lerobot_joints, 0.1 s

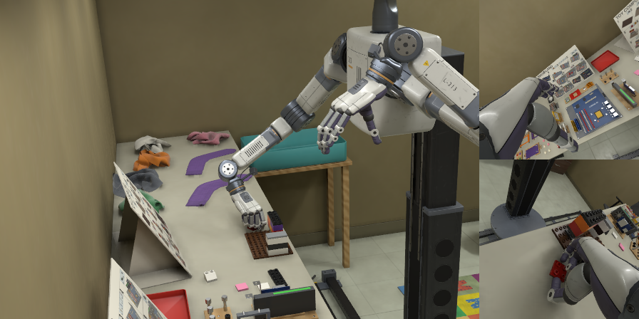R joints 25 39 -48 62 87 -77 -118, 406 -288 -2, 0 -1 -100, -49 87 0, 20, tips 17 22 106, 17 70 107, 7 44 74, -10 40 66, -21 39 60. L joints -45 66 90 132 92 -98 18, 311 451 537, 0 0 -100, -100 0 0, 96, tips 15 12 123, 21 -106 124, 4 -106 125, -13 -107 122, -28 -104 102. Torso joints 856. Base. Camera 715 1605 948, -14 -93 -34, -98 17 -7
{"right_j1.pos": 24.7, "right_j2.pos": 38.8, "right_j3.pos": -48.3, "right_j4.pos": 62.3, "right_j5.pos": 87.4, "right_j6.pos": -76.7, "right_j7.pos": -117.8, "right_grip.pos": 21, "right_thumb_x.pos": 17.1, "right_thumb_y.pos": 22.3, "right_thumb_z.pos": 106.3, "right_index_x.pos": 17.2, "right_index_y.pos": 70.5, "right_index_z.pos": 107.2, "right_middle_x.pos": 6.6, "right_middle_y.pos": 43.7, "right_middle_z.pos": 73.8, "right_ring_x.pos": -10.3, "right_ring_y.pos": 40.1, "right_ring_z.pos": 65.9, "right_little_x.pos": -21.3, "right_little_y.pos": 39.0, "right_little_z.pos": 59.5, "left_j1.pos": -44.6, "left_j2.pos": 66.3, "left_j3.pos": 89.7, "left_j4.pos": 131.5, "left_j5.pos": 92.4, "left_j6.pos": -97.8, "left_j7.pos": 17.9, "left_grip.pos": 100, "left_thumb_x.pos": 15.0, "left_thumb_y.pos": 12.0, "left_thumb_z.pos": 123.1, "left_index_x.pos": 21.1, "left_index_y.pos": -105.7, "left_index_z.pos": 124.2, "left_middle_x.pos": 4.0, "left_middle_y.pos": -106.2, "left_middle_z.pos": 125.3, "left_ring_x.pos": -12.6, "left_ring_y.pos": -106.9, "left_ring_z.pos": 121.5, "left_little_x.pos": -28.1, "left_little_y.pos": -104.4, "left_little_z.pos": 102.2, "t1.pos": 855.5, "forward.pos": 0.0, "left.pos": 0.0, "turn_left.pos": 0.0}

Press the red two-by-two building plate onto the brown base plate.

{"right_j1.pos": 24.7, "right_j2.pos": 38.8, "right_j3.pos": -48.3, "right_j4.pos": 62.3, "right_j5.pos": 87.4, "right_j6.pos": -76.7, "right_j7.pos": -117.8, "right_grip.pos": 17, "right_thumb_x.pos": 17.3, "right_thumb_y.pos": 23.1, "right_thumb_z.pos": 106.3, "right_index_x.pos": 17.1, "right_index_y.pos": 66.6, "right_index_z.pos": 107.2, "right_middle_x.pos": 6.6, "right_middle_y.pos": 43.7, "right_middle_z.pos": 73.9, "right_ring_x.pos": -10.4, "right_ring_y.pos": 40.6, "right_ring_z.pos": 65.7, "right_little_x.pos": -20.7, "right_little_y.pos": 39.1, "right_little_z.pos": 59.8, "left_j1.pos": -44.6, "left_j2.pos": 66.3, "left_j3.pos": 89.7, "left_j4.pos": 131.5, "left_j5.pos": 92.4, "left_j6.pos": -97.8, "left_j7.pos": 17.9, "left_grip.pos": 100, "left_thumb_x.pos": 15.0, "left_thumb_y.pos": 12.0, "left_thumb_z.pos": 123.1, "left_index_x.pos": 21.1, "left_index_y.pos": -105.7, "left_index_z.pos": 124.2, "left_middle_x.pos": 4.0, "left_middle_y.pos": -106.2, "left_middle_z.pos": 125.3, "left_ring_x.pos": -12.6, "left_ring_y.pos": -106.9, "left_ring_z.pos": 121.5, "left_little_x.pos": -28.1, "left_little_y.pos": -104.4, "left_little_z.pos": 102.2, "t1.pos": 855.5, "forward.pos": 0.0, "left.pos": -0.2, "turn_left.pos": 0.0}
